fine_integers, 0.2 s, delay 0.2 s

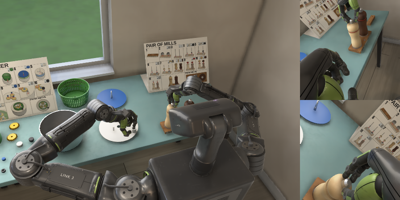R 512 -153 183, 0 1 -100, 100 5 0, 15, tips 13 32 124, 24 61 125, 5 62 125, -10 42 57, -22 41 51. L 371 104 217, -28 -28 -92, -71 70 0, 14, tips 18 -26 107, 17 -68 108, 6 -44 74, -10 -40 66, -22 -39 59. Base. Camera -336 341 1079, 68 -29 -67, -34 -94 6
51174,-15326,18266,-21630,-22697,-31,1469,1313,3184,12393,2420,6107,12514,538,6200,12542,-1019,4160,5704,-2202,4067,5109,37108,10388,21735,10716,-25450,2131,1428,1765,-2635,10653,1730,-6752,10766,615,-4374,7412,-964,-3988,6610,-2151,-3875,5949,0,0,0

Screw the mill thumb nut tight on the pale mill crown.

51141,-15477,18493,-13593,-28287,-31,2270,1413,2784,12393,2329,6574,12521,637,6677,12536,-1020,4062,6109,-2103,3964,5609,37073,10386,21754,10721,-25446,2119,1430,1762,-2619,10653,1729,-6755,10760,611,-4376,7424,-968,-3982,6612,-2131,-3872,5945,-7,5,0
